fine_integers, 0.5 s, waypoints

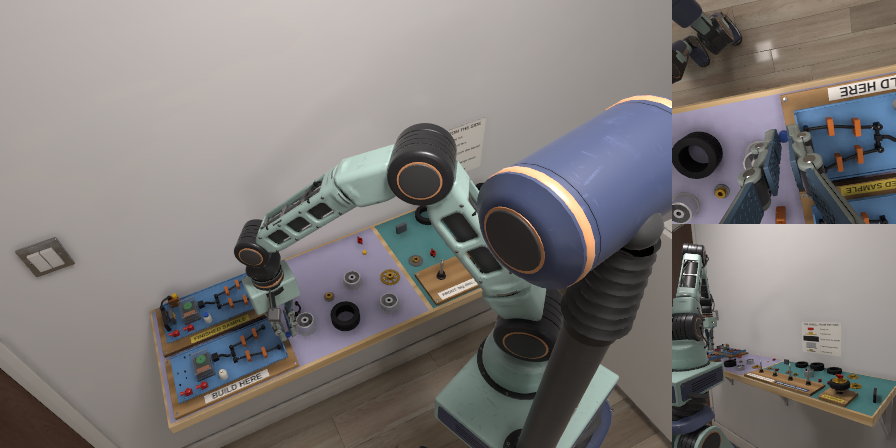R 438 258 105, -2 -1 -100, 28 96 -1, 10. Base. Camera -143 514 1005, 57 -43 -70, -68 -72 -11
43831,25760,10534,-4346,-30973,140,1048,0,0,0

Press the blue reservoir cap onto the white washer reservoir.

49138,38414,8885,-1762,-31318,118,0,3,6,0
